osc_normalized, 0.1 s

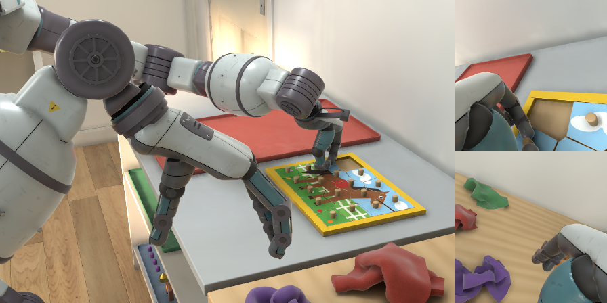R 682 -398 263, 0 0 -100, 100 0 0, 119, tips 21 -14 152, 30 130 154, 6 130 155. L 836 326 13, 1 2 -100, -35 -93 -3, 0, tips 25 -42 133, 28 -69 136, 9 -56 78. Base. Camera 787 -1025 654, -13 90 -41, 99 12 -4

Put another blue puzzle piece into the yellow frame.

[0.000, 0.000, 0.000, 0.000, 0.000, 0.000, -1.00, 0.000, 0.000, 0.000, 0.000, 0.000, 0.000, 0.000, 0.000, 0.000, -0.003, -0.004, -0.003, 0.000, 0.000, 0.000, 1.00, 0.000, 0.000, 0.000, 0.000, 0.000, 0.000, 0.000, 0.000, 0.000, 0.000, 0.000, 0.000]
